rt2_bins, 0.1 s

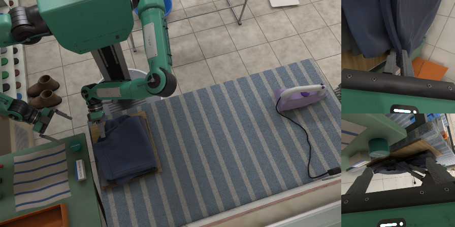R 374 -310 911, 48 62 -62, -79 62 0, 110. L 458 -147 892, 81 -12 -57, 57 -8 82, 10. Base. Camera 915 30 2037, -36 13 -93, 36 93 -1

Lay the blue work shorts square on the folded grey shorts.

0 128 128 128 128 128 128 0 127 129 131 128 128 128 255 128 128 128
